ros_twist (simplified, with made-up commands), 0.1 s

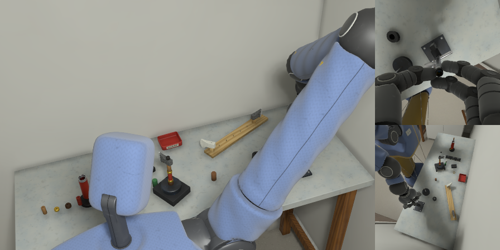R 441 -675 152, 0 -1 -100, -57 -82 1, 0, tips 0 -12 159, 15 16 162, -15 -1 155. Base. Camera -548 7 1211, 74 -21 -64, -32 -95 -5

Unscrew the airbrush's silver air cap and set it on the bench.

twist: {linear: {x: -0.006, y: -0.013, z: 0.001}, angular: {x: 0.01, y: -0.01, z: 1.40}}
gripper: {position: 0.000}
thumb: {thumb_x: 0.000, thumb_y: -0.094, thumb_z: 0.070}
index: {index_x: 0.000, index_y: 0.121, index_z: 0.080}
middle: {middle_x: 0.000, middle_y: 0.030, middle_z: 0.032}
cmd_vel: {linear: {x: 0.000, y: 0.000}, angular: {z: 0.00}}
